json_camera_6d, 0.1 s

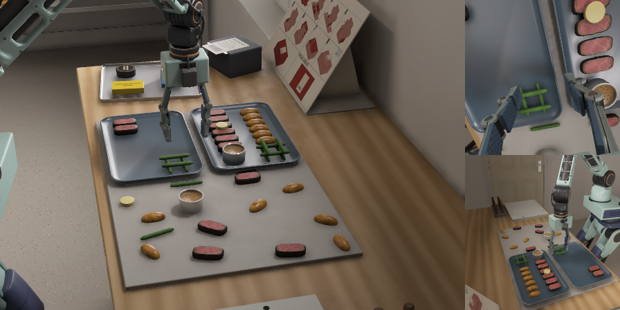R -104 -57 1737, -1 86 50, 96 -12 23, 72. Base. Camera 894, 0 -87 -50
{"arm": {"position": [-0.104, -0.057, 1.737], "rotation": [-0.262, -0.488, 0.833, 0.965, -0.122, 0.233], "gripper": 0.072}, "base": [0.000, 0.000, 0.000]}

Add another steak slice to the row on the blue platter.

{"arm": {"position": [-0.059, -0.041, 1.709], "rotation": [-0.269, -0.481, 0.835, 0.963, -0.130, 0.235], "gripper": 0.072}, "base": [0.000, 0.000, 0.000]}
